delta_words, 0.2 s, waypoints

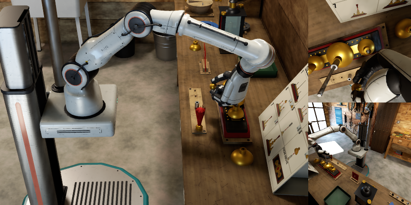R 230 882 1391, -55 38 74, 13 92 -37, 17, tips 21 46 176, 34 84 178, 9 85 178, -15 60 80, -31 59 72. Base. Camera 1040, -1 57 82, 100 1 0

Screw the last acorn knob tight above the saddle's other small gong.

R right 9 up 2 near 1 tipaway 7 ccw 12 tipright 8 close 14t501516495i498491497m500493497r500500500l501500500 B500500500
